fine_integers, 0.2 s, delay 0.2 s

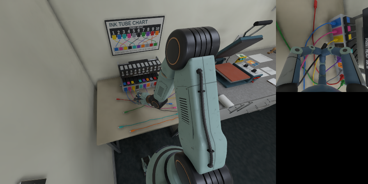R 481 76 917, 68 34 -65, 68 -64 37, 1, tips 0 -9 132, 5 3 131, -8 6 133. Base. Head -14 52. Camera 43 191 1556, 60 -15 -78, -25 -97 0
48075,7613,91723,25106,13291,12987,79,0,-936,13245,492,284,13052,-793,632,13284,0,0,0,-2509,8992

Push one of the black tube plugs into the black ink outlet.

51749,6191,90809,25300,9016,13065,0,0,155,12437,-606,-322,12144,598,-369,12061,6,-1,-1,-2514,8990
